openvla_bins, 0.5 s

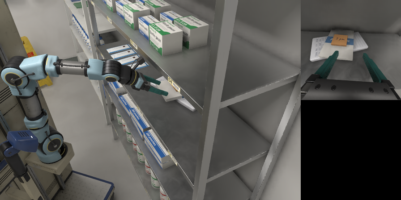R 48 -54 1066, 81 24 53, 32 57 -76, 80. Camera 1664, -4 -79 -62

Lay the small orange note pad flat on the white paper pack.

116 134 115 128 128 128 255
